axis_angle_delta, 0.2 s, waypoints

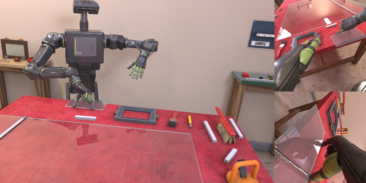R 586 -59 11, 54 -23 -81, 39 92 0, 65, tips 14 -8 124, 15 101 125, 6 44 74, -10 40 66, -22 40 59. L 421 275 152, -15 -39 -91, -94 34 1, 29, tips 55 -104 75, 27 -143 97, 5 -153 102, -18 -145 97, -40 -124 84. Base. Camera 1867 -165 593, -89 30 -35, 30 95 7

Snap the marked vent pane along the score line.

right position: -1.8 0.7 0.1; rotation: -0.28 0.96 -0.08 0.3; gripper: 6.4; thumb: 0.3 0.0 0.1; index: 0.1 0.0 0.0; middle: 0.0 0.0 0.0; ring: 0.0 0.0 0.0; little: 0.0 0.0 0.0
left position: 0.0 0.0 0.0; thumb: 0.0 0.0 0.0; index: 0.0 -0.1 0.0; ring: -0.1 0.0 0.0; little: 0.0 0.0 0.0
base: 0.0 0.0 0.0
